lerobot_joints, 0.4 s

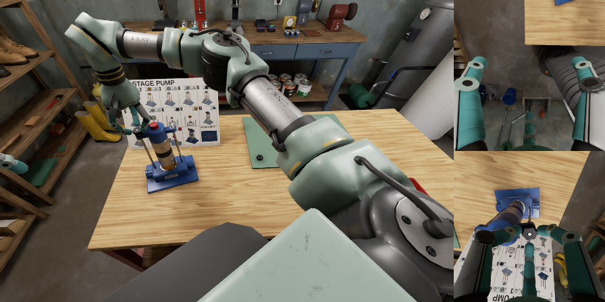R joints 98 12 -91 62 -122 116 152, 603 -62 270, 0 0 -100, 76 65 0, 31, tips 0 -24 146, 20 12 146, -21 12 146. L joints 119 44 -93 106 -109 125 -70, 438 217 395, 0 0 -100, 0 -100 0, 142, tips 0 82 147, 71 -41 147, -71 -41 147. Torso joints 426. Base. Head -35 48. Camera 92 -44 640, 55 -38 -74, -57 -82 0
{"right_j1.pos": 98.4, "right_j2.pos": 11.5, "right_j3.pos": -90.8, "right_j4.pos": 62.5, "right_j5.pos": -121.8, "right_j6.pos": 115.9, "right_j7.pos": 152.2, "right_grip.pos": 22, "right_thumb_x.pos": 0.0, "right_thumb_y.pos": -23.7, "right_thumb_z.pos": 146.4, "right_index_x.pos": 20.3, "right_index_y.pos": 11.8, "right_index_z.pos": 146.4, "right_middle_x.pos": -20.6, "right_middle_y.pos": 12.1, "right_middle_z.pos": 146.3, "left_j1.pos": 119.5, "left_j2.pos": 43.7, "left_j3.pos": -93.0, "left_j4.pos": 105.9, "left_j5.pos": -108.8, "left_j6.pos": 125.4, "left_j7.pos": -70.0, "left_grip.pos": 100, "left_thumb_x.pos": 0.0, "left_thumb_y.pos": 82.0, "left_thumb_z.pos": 146.6, "left_index_x.pos": 71.1, "left_index_y.pos": -41.1, "left_index_z.pos": 146.5, "left_middle_x.pos": -71.1, "left_middle_y.pos": -41.0, "left_middle_z.pos": 146.5, "t1.pos": 426.2, "forward.pos": 0.0, "left.pos": 0.0, "turn_left.pos": 0.0, "pan.pos": -34.7, "tilt.pos": 47.9}

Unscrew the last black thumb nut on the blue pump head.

{"right_j1.pos": 98.6, "right_j2.pos": 11.3, "right_j3.pos": -91.7, "right_j4.pos": 62.5, "right_j5.pos": -120.8, "right_j6.pos": 115.2, "right_j7.pos": 145.6, "right_grip.pos": 13, "right_thumb_x.pos": 0.0, "right_thumb_y.pos": -15.7, "right_thumb_z.pos": 146.4, "right_index_x.pos": 14.4, "right_index_y.pos": 8.7, "right_index_z.pos": 146.4, "right_middle_x.pos": -14.8, "right_middle_y.pos": 9.0, "right_middle_z.pos": 146.3, "left_j1.pos": 119.5, "left_j2.pos": 43.7, "left_j3.pos": -93.0, "left_j4.pos": 105.9, "left_j5.pos": -108.8, "left_j6.pos": 125.4, "left_j7.pos": -70.0, "left_grip.pos": 100, "left_thumb_x.pos": 0.0, "left_thumb_y.pos": 82.0, "left_thumb_z.pos": 146.6, "left_index_x.pos": 71.1, "left_index_y.pos": -41.1, "left_index_z.pos": 146.5, "left_middle_x.pos": -71.1, "left_middle_y.pos": -41.0, "left_middle_z.pos": 146.5, "t1.pos": 426.2, "forward.pos": 0.0, "left.pos": 0.0, "turn_left.pos": 0.0, "pan.pos": -34.7, "tilt.pos": 47.9}
